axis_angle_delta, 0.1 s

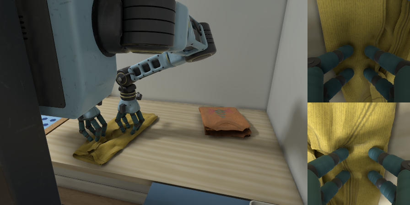R 417 -37 22, 0 0 -100, -19 -98 0, 25, tips 18 -21 131, 19 20 131, -19 21 131, -19 -21 131. L 328 66 23, -3 -27 -96, -13 -95 27, 14, tips 18 15 131, 19 -15 131, -19 -15 131, -19 15 131. Base. Camera -328 -364 465, 89 27 -38, 28 -96 -2

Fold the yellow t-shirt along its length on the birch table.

right position: 0.0 0.1 0.0; gripper: 1.6; thumb: 0.0 0.5 -0.1; index: 0.0 -0.8 -0.2; middle: 0.0 -0.8 -0.2; ring: 0.0 0.8 -0.2
left position: 0.0 0.0 0.0; gripper: 1.4; thumb: 0.0 0.0 0.0; index: 0.0 -0.1 0.0; middle: 0.0 0.1 0.1; ring: 0.0 0.0 0.0
base: 0.0 0.0 0.0
